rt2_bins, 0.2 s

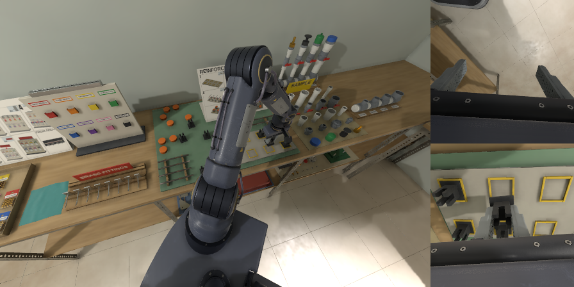R -56 -631 88, 0 -12 -99, 72 69 -9, 24. L 315 363 263, 0 0 -100, 0 100 0, 110. Base. Head -66 54. Camera 0 -67 745, 24 -53 -81, -91 -41 0

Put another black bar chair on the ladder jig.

0 122 131 115 125 128 121 255 128 128 128 128 128 128 0 128 128 128 128 128
